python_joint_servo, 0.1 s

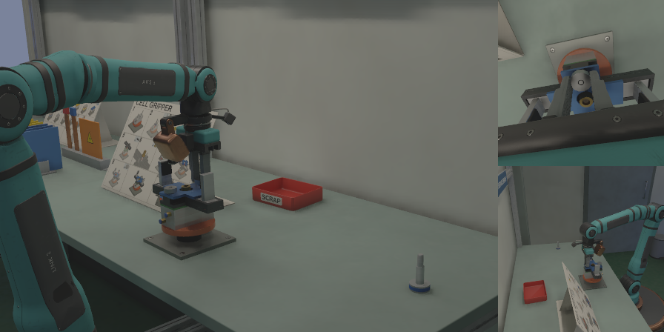R joints -17 -17 117 0 80 -165, 458 121 151, 0 0 -100, 3 -100 0, 27. Camera -416 -1111 584, 62 74 -26, 76 -65 -4
arm.servo_j([-0.294, -0.305, 2.040, 0.000, 1.402, -2.878])
arm.gripper.move(0.027)

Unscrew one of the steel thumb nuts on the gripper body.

arm.servo_j([-0.296, -0.304, 2.040, -0.001, 1.402, -2.915])
arm.gripper.move(0.000)
